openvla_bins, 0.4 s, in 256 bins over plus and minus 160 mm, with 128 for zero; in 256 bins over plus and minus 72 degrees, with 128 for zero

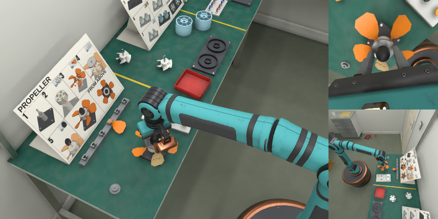R -36 111 1178, -3 58 81, 89 -36 29, 48. Camera 1920, 2 -58 -81

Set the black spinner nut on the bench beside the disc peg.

127 128 128 127 147 154 111
